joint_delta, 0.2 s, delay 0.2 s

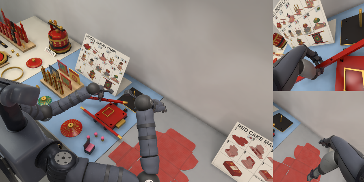R joints 74 59 -45 111 66 -95 40, 540 -300 372, 0 0 -100, 100 0 0, 96, tips 15 -12 123, 21 106 124, 4 106 125, -13 107 122, -28 104 102. L joints 34 5 -28 85 -13 -95 57, 620 150 88, 0 0 -100, -82 -58 0, 9, tips 15 -32 125, 24 -56 126, 6 -57 125, -10 -43 56, -22 -41 51. Torso joints 740. Camera -124 -688 1353, 55 41 -73, 64 -77 6

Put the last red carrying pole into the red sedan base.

R499501500500500501500500 L571499432416609600426491t503484495i498509497m500506497r500500501l501501501
